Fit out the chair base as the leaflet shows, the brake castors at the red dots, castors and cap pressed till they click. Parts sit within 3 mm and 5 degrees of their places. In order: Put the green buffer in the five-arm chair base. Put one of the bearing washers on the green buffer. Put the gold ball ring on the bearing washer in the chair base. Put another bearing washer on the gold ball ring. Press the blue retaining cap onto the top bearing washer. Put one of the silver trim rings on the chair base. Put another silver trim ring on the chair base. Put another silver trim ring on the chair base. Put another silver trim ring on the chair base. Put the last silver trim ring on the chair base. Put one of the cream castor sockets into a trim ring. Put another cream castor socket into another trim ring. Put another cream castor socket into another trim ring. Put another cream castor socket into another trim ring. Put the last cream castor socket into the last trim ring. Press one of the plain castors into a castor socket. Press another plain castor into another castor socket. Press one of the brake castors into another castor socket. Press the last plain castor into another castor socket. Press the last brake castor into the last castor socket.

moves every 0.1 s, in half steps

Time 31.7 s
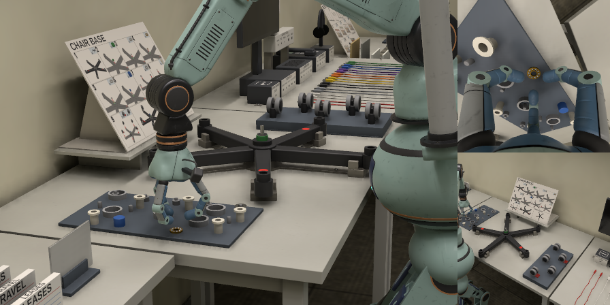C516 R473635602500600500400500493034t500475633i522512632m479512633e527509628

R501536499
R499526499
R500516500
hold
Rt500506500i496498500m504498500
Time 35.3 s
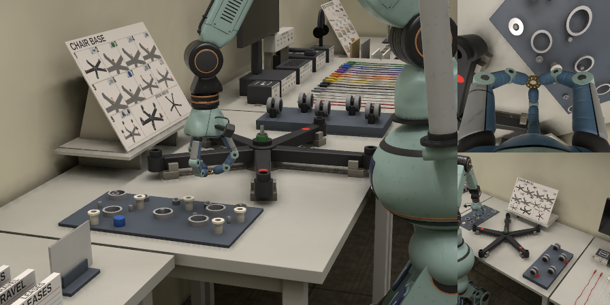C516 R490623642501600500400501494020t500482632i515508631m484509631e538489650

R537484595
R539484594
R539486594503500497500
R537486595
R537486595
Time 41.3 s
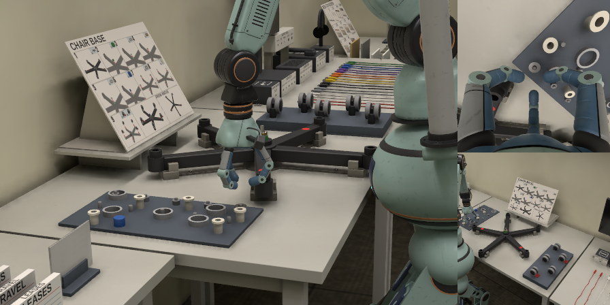C516 R506626628501600501400501506034t500475633i522513632m478513632e542486643

R499506499499500501500
R501500501
hold
R500502500
R500516500
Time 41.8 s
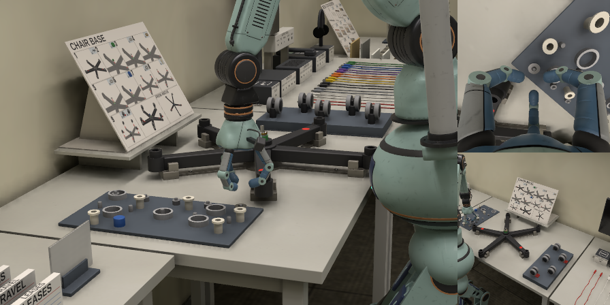C516 R506627628500600500400500506034t500475633i522513632m478513632e542486643

R500532500
R499542499
R500544500
R500538500
R500528500
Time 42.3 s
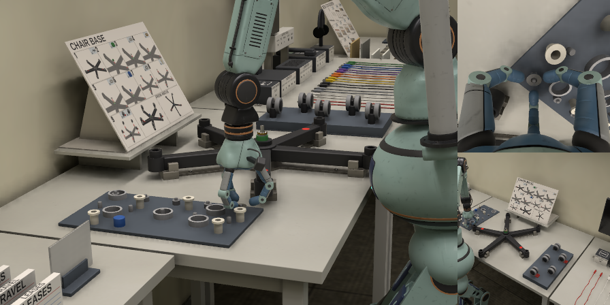C516 R506638628500600500400500506034t500475633i522513632m478513632e535493641

R500514500
hold
hold
Rt500505500i496498500m504498500
hold
Ri496498500m504497500
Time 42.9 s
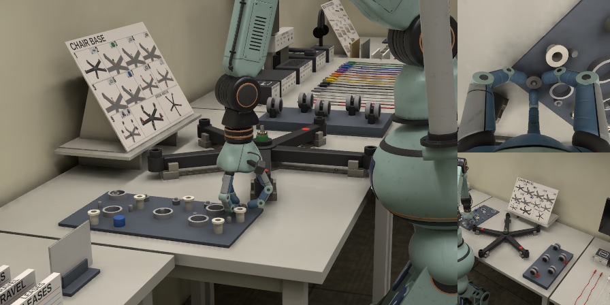C516 R506639628500600500400500506027t500479633i519511632m481511633e534494641

Rt500503500i496497500m504497500
Rt500503500i496497500m504497500
Rt500503500m504498500
Rt500502498i496498498m504498498
Rt500509493i487493490m513493490
Rt500511492i484491487m517491487
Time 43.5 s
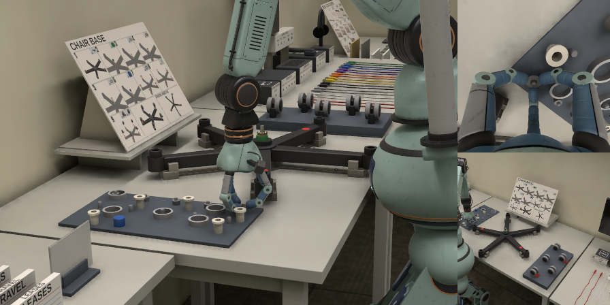C516 R506639628500600500400500506019t500482632i515509632m485508632e534494641

R500496500t500508495i488493492m512493492
R500490500t500505497i492495495m508495495
R500486500t500502498i495497497m504497497
R500484500t500500499i498498498m502499498
R500482500t500501499
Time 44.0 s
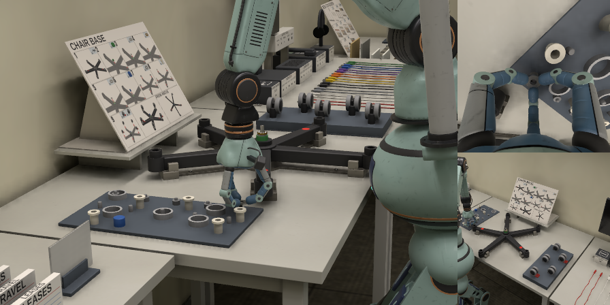C516 R506636628500600500400500506019t500482632i515508632m485508632e536492641

R500482500
hold
Rm502499499
R500500500
hold
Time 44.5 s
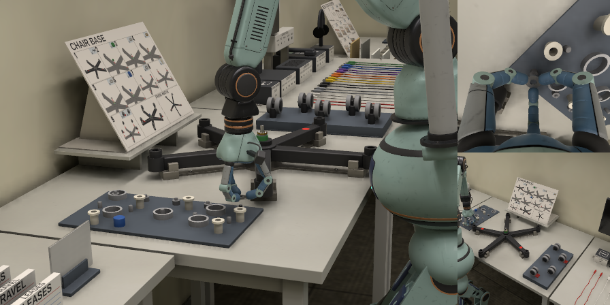C516 R506634628500600500400500506019t500481632i515508631m485508631e537491641

R500496500i498498499
R500480500
R501464504
R504456521
R508456545
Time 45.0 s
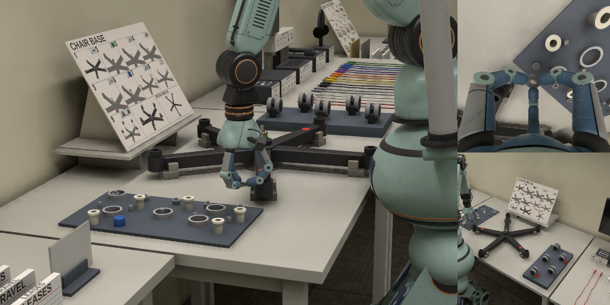C516 R507626631500600500400500506019t500481632i515508631m485508631e542486644

R511460574
R515468595
R516476605500500497500
R518480606
R518480606
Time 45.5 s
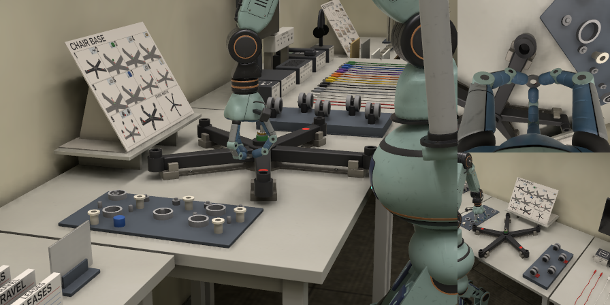C516 R511618657501600499400501506019t500481632i515508631m485508631e550479658

R516480608
R516480608
R518480609
R516480610
R515480609
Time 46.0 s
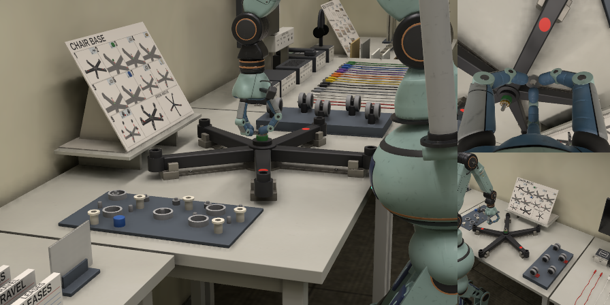C516 R515613684501600499400501506019t500481632i515508631m485508631e557476670

R516482608503500497500
R516484608
R516492605
R513502596
R509514569501500499500
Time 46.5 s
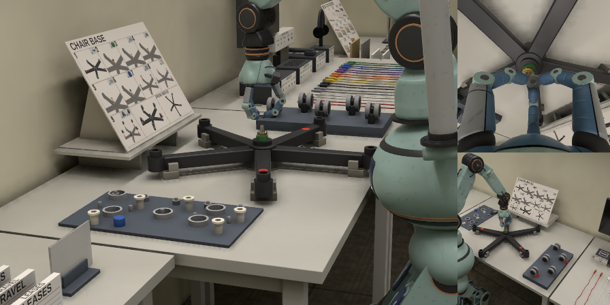C516 R520610712502600500400502506019t500481632i515508631m485508631e560477681

R505522540
R501518516
hold
R500500500
hold
hold
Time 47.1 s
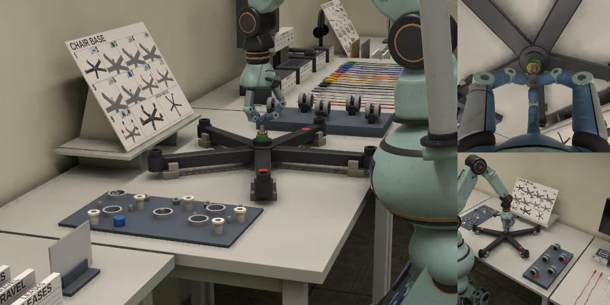C516 R520613717502600500400502505019t500481632i515508631m485508631e558479685

R503506494501500501500
R507512490
R506512492
R501508496
R499508499
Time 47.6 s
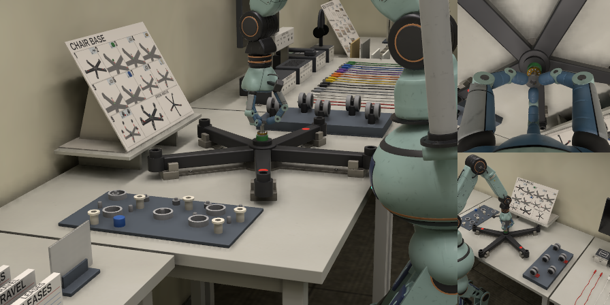C516 R521615715502600501400502505019t500481632i515508631m485508631e557480685

R500510500
R500512500i498497498m501498499
R500512500
R500512500
R500512500i498498499
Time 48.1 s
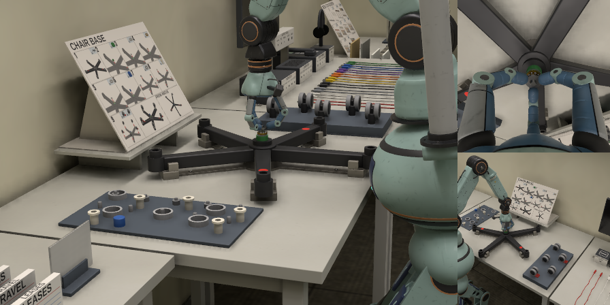C516 R521619715502600501400502505019t500481632i515508631m485508631e556481686

R500510500t500501500i499499500m500499500
Rt500499500i501501500m499501500
R500502500t500497500i503502500m497502500
Rt500495500i505503500m496503500
Rm496503500
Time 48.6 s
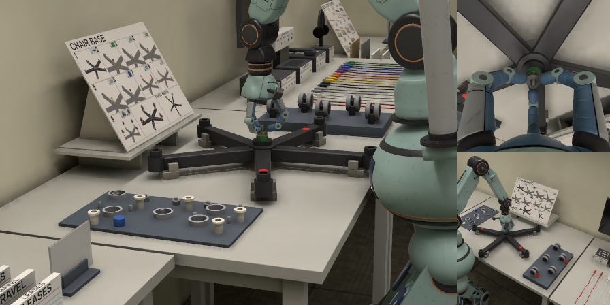C516 R521620715502600501400502505025t500479632i517510631m483509632e555482687

Rm497502501
R500496500i502501501m498502501
R500482500
R500466500t500499501i501501501
R500460500m499501500
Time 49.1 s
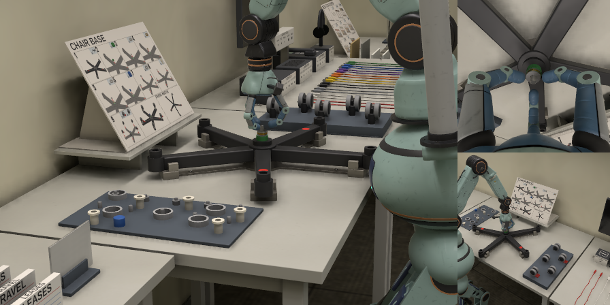C516 R521616715502600501400502505032t500476632i521512632m480512632e557480685

R500464500
R500478500
hold
hold
hold
Rt500498502i502501502m498501502
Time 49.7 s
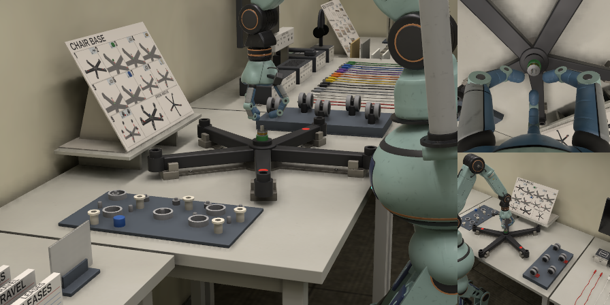C516 R521611715502600501400502505033t500475633i521512633m479512632e560478683

Rt500486510i513507511m488507511
Rt500468515i531518516m469517516
Rt500456512i541524512m459524512
Rt500460505i538522504m462522504
Rt500473499i524514498m476514498
